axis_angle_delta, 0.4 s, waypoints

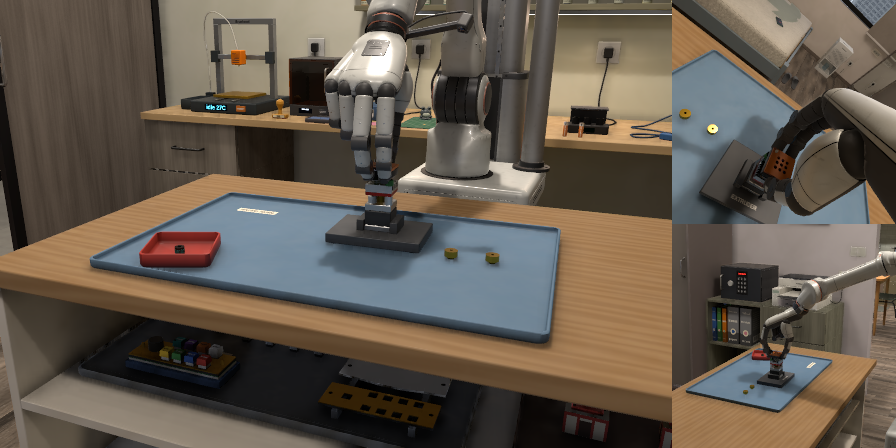R 665 32 119, 2 0 -100, 100 9 2, 34, tips 22 37 176, 34 93 178, 9 92 177, -15 61 80, -31 60 72. Base. Camera 1500 342 312, -87 -40 -30, -42 91 1

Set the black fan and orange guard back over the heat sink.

position: 0.0 0.0 -0.3; gripper: 2.0; thumb: 0.1 1.6 -0.4; index: -0.1 -0.7 -0.2; middle: 0.0 -0.7 -0.3; ring: 0.0 0.0 0.0; little: 0.1 0.0 0.0
base: 0.0 0.0 0.0
